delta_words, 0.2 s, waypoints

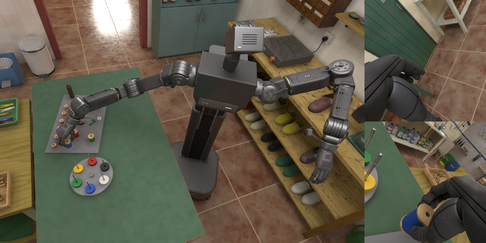R -445 1054 613, -11 98 -14, -58 -18 -79, 27, tips 13 18 104, 20 57 105, 6 58 105, -8 33 50, -17 33 45. L 640 823 420, 0 100 0, 18 0 98, 81, tips 13 10 103, 18 -89 104, 3 -90 105, -11 -90 102, -24 -88 86. Base. Camera 1156, 10 79 60, 99 -12 0

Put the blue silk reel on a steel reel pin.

R right 23 up 41 near 36 ccw 4 close 15t501512498i500495499m500494498r500500498l500501498 L right 0 tipaway 0 B500500500
